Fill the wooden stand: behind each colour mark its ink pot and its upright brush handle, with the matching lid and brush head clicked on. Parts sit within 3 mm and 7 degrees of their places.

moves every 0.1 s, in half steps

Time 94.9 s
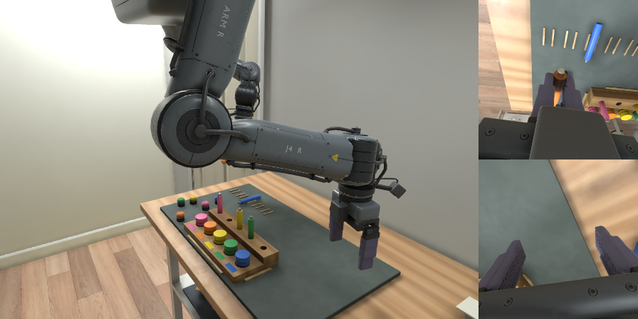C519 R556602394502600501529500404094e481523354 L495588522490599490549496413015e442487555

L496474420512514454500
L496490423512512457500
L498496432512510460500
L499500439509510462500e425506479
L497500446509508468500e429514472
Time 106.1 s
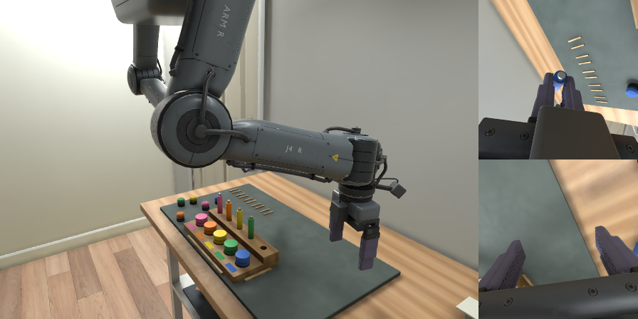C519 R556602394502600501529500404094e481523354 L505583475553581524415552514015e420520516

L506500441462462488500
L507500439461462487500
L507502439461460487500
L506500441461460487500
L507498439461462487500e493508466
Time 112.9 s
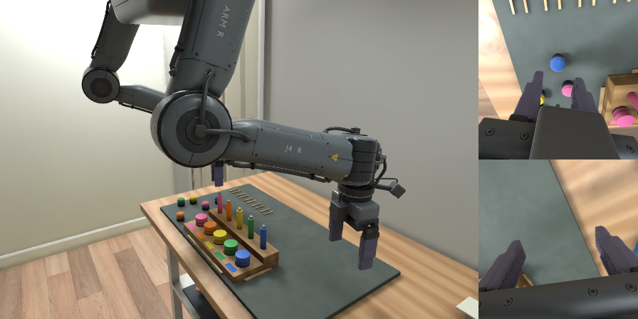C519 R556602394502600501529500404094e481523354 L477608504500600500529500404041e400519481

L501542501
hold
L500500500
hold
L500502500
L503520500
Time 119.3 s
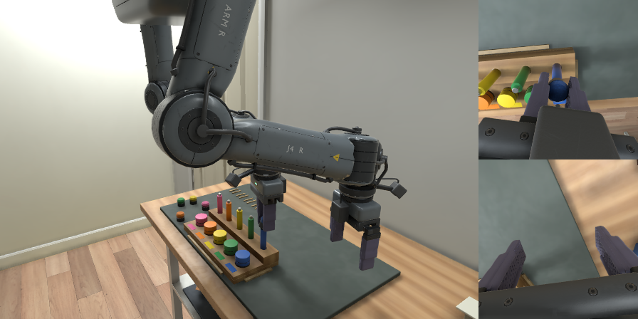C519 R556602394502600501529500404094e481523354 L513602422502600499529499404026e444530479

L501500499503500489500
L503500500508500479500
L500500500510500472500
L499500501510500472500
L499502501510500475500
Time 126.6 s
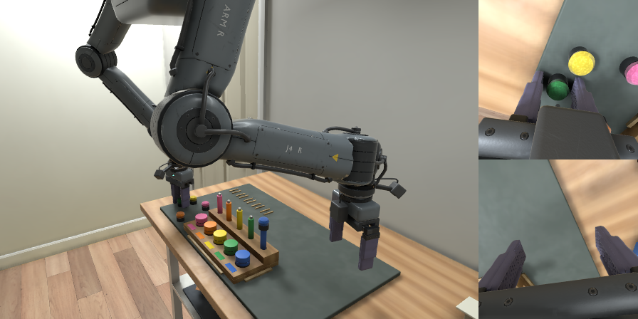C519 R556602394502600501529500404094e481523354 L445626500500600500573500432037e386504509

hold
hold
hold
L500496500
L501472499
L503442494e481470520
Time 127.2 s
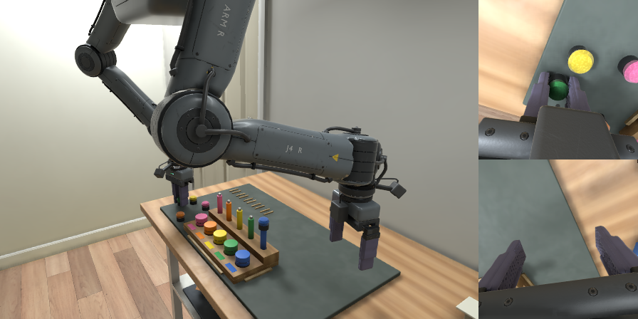C519 R556602394502600501529500404094e481523354 L446623500500600500573500432026e385502509

L509420486
L522412477
L538420458
L553438442
L563460430
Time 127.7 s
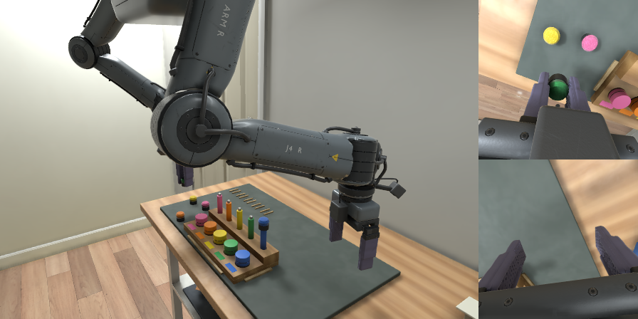C519 R556602394502600501529500404094e481523354 L453602491500600500573500431026e381498510

L568478426
L569484424e546552480
L571486423e556554490
L571486423e564552491
L569486421e570550488
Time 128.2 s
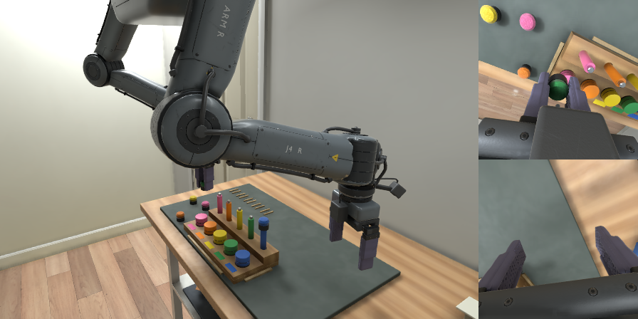C519 R556602394502600501529500404094e481523354 L470598472500600500573500432026e394512504

L568488423e574550484
L569488424e578548476
L569486424
L569486424
L568488423
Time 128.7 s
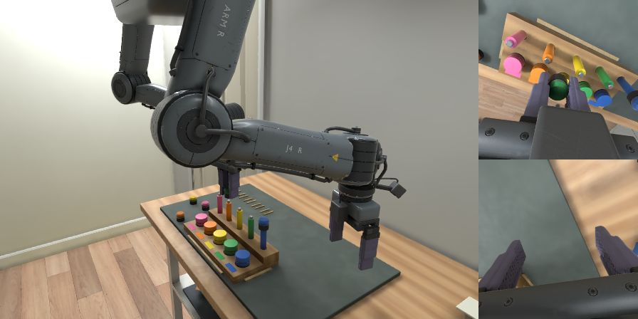C519 R556602394502600501529500404094e481523354 L491593448500600500573500431026e417525497

L566490424
L556496439
L541502455
L521504476
hold
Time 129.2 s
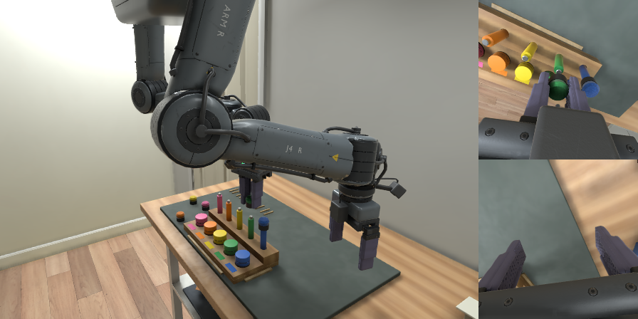C519 R556602394502600501529500404094e481523354 L505593433500600500573500431026e432529487

hold
hold
L499522501
L497542500
L499538501
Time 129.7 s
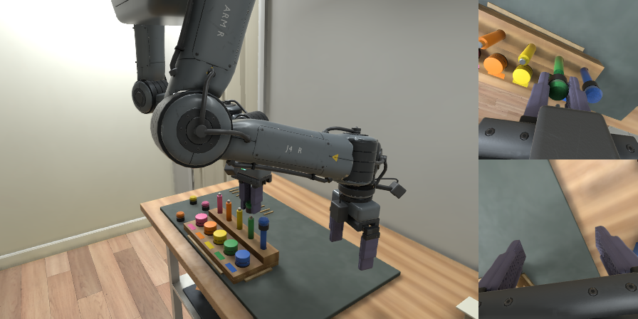C519 R556602394502600501529500404094e481523354 L504596433500600500573500431026e433529488

L500526500
L499522501
L493526504501500501500
L488532505
L485536508501500504500
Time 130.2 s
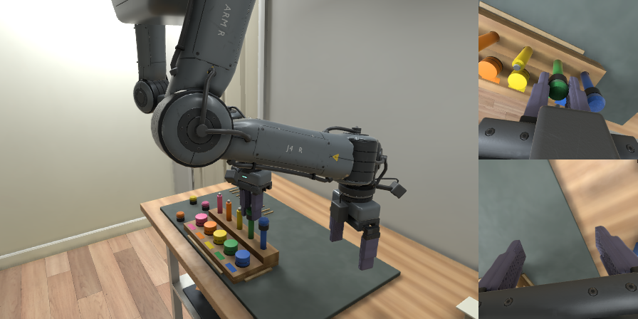C519 R556602394502600501529500404094e481523354 L504601433501600500573499432026e434529488

L485534508
hold
hold
hold
L494516503
L499504501503500503514
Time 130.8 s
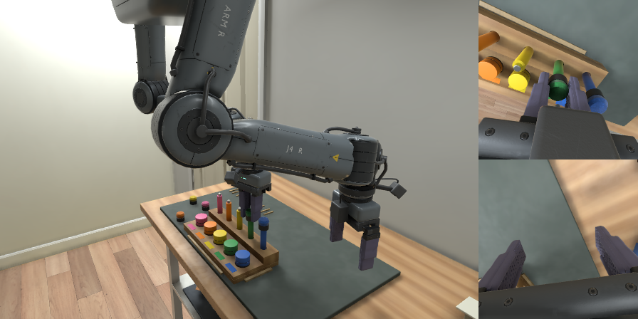C519 R556602394502600501529500404094e481523354 L504602433499600500573500432026e433530487

L499502501
L499502501
hold
hold
hold
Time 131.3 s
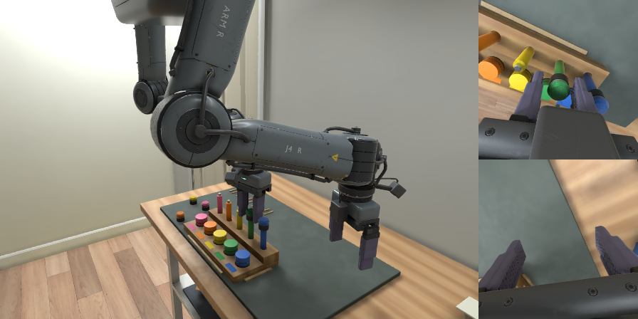C519 R556602394502600501529500404094e481523354 L504602433499600501573501432040e434530487

L500494500
L500468500
L497440506
L485430525
L466438546
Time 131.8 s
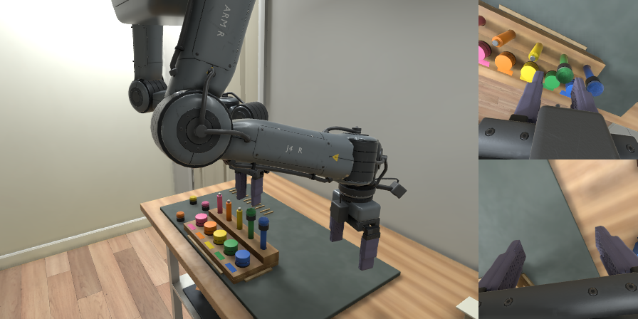C519 R556602394502600501529500404094e481523354 L502589437499600500573501432040e430529488

L450464570
L440488583500500500500
L436500590
L436502590
L437502589
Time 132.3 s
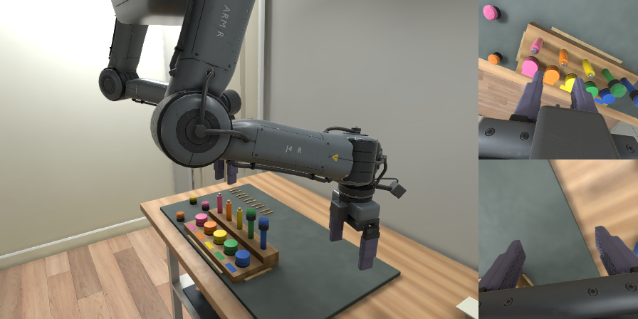C519 R556602394502600501529500404094e481523354 L487586458499600500573501432040e406521497

L439502587
L440500586
L440500586500500497500
L440500589
L440500589e478468353
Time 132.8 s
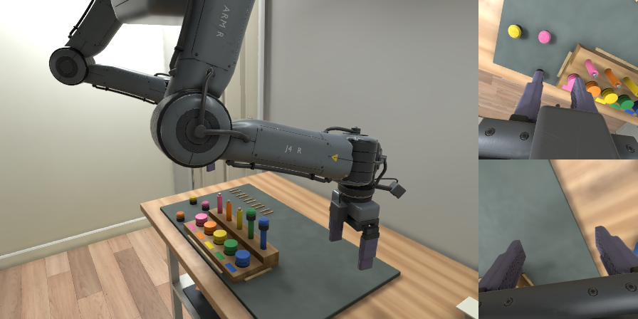C519 R556602394502600501529500404094e481523354 L468586485500600499573500431040e383507477

L443502589e528488346
L442506588e567508362
L450536564e542516451
L468572545e490514546
L483594532e469510588
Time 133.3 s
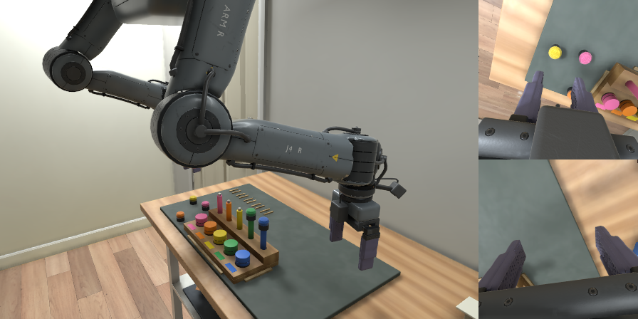C519 R556602394502600501529500404094e481523354 L456597503500600500573500431040e390508455

L494602514
L497592503
L499570501
L500538500
L500512500
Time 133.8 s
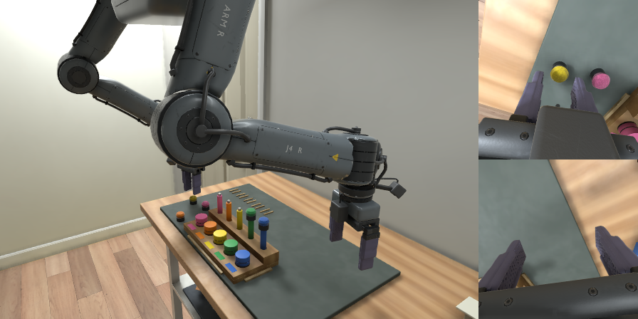C519 R556602394502600501529500404094e481523354 L455616505500600500573500432040e389511470

hold
hold
L501522499
L503544497
L503546500
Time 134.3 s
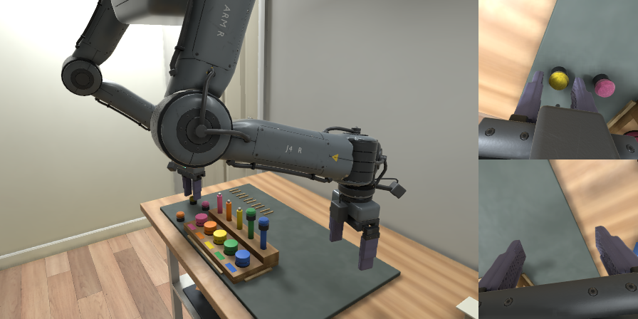C519 R556602394502600501529500404094e481523354 L455621504500600500573500432040e390513472

L501538499
L499522499
hold
L500500500
L500500500500500500460
hold
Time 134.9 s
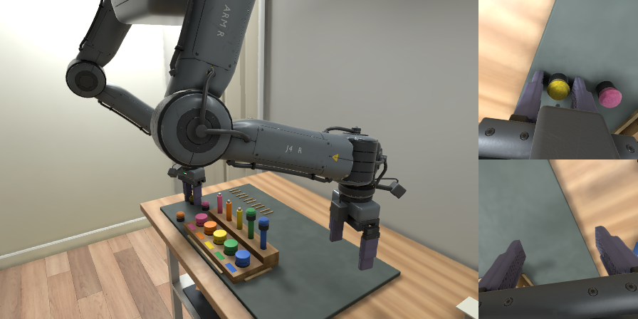C519 R556602394502600501529500404094e481523354 L455626504500600500573500432040e392514473

L500500500
hold
hold
hold
L500494500
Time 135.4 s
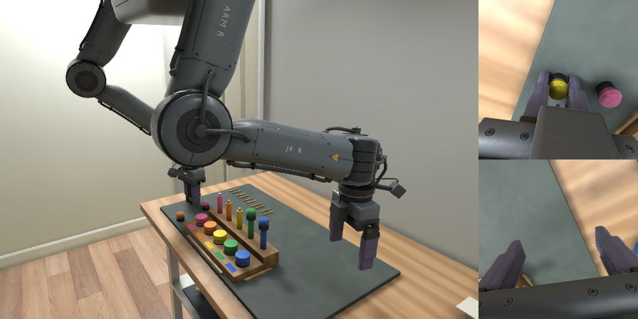C519 R556602394502600501529500404094e481523354 L455626504500600500573500432026e392514473

L501468499
L505436493
L512414481
L523408469
L537420448
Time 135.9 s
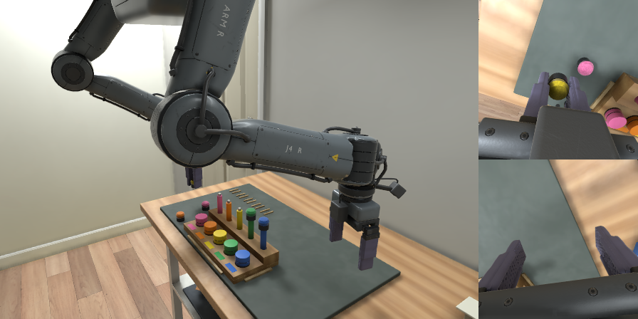C519 R556602394502600501529500404094e481523354 L458608500500600500573500432026e387509467

L552438429
L562460417
L564476413
L564482410
L564482407
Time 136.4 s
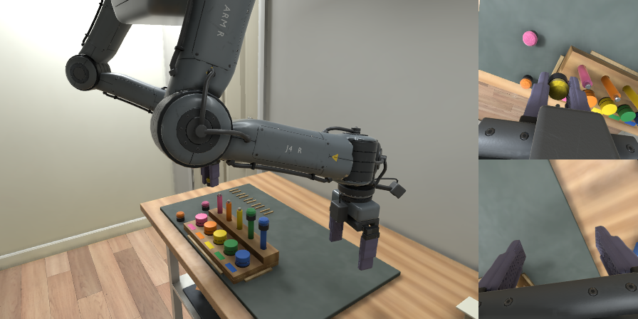C519 R556602394502600501529500404094e481523354 L476597476500600501573500432026e389512485

L563482406
L562482407
L563482406
L563486408
L554492422
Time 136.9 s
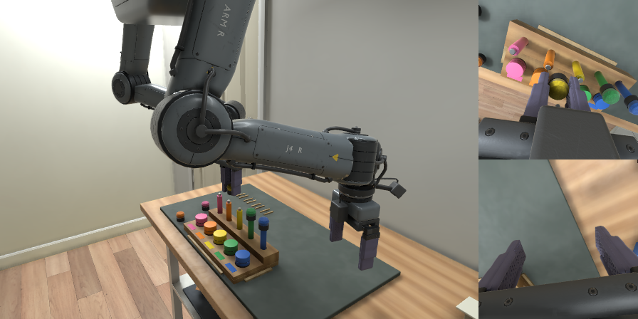C519 R556602394502600501529500404094e481523354 L491593453500600501573500432026e415524498

L540500440
L520502468
hold
L500500500
hold
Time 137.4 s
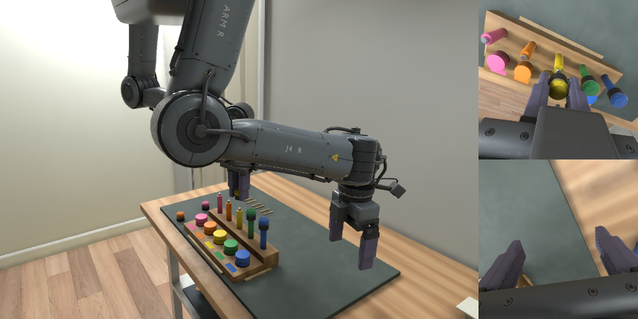C519 R556602394502600501529500404094e481523354 L497593445500600500573500432026e422527494

hold
hold
L499522499
L500542497
L499538496
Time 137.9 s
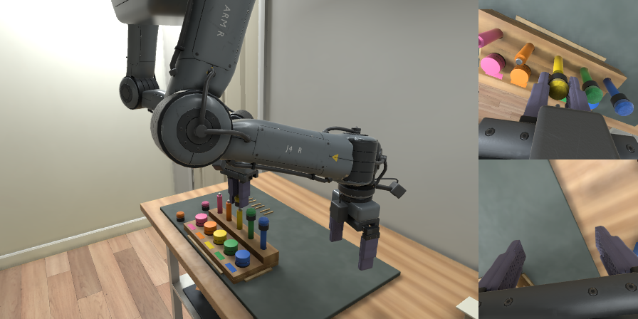C519 R556602394502600501529500404094e481523354 L496599444500600500573500432026e422527492

L500526500
L497522503
L494526503500500503500
L487534504
L486542505
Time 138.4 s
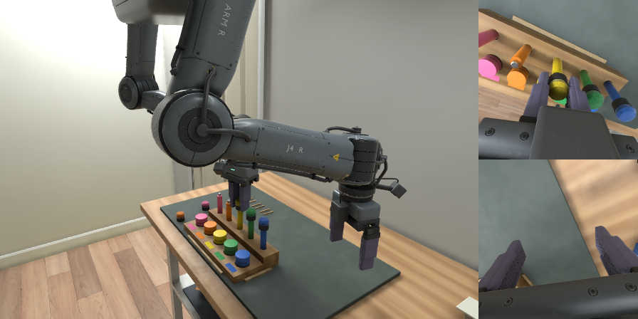C519 R556602394502600501529500404094e481523354 L497601444500600500573500432027e422527490

L486542505
hold
hold
L491522505503500503500
hold
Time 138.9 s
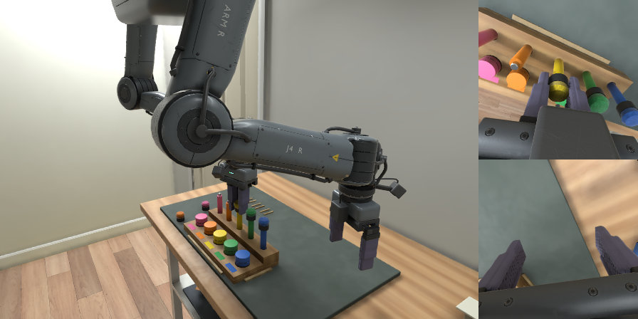C519 R556602394502600501529500404094e481523354 L496603444500600500573500432026e421527490

hold
L496512504
L499502501501500501514
L500502500
hold
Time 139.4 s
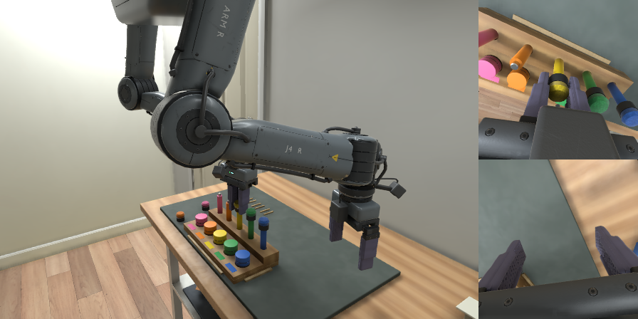C519 R556602394502600501529500404094e481523354 L496603444499600500573501432026e422528490

hold
hold
L500498500
L500494500
L500480500
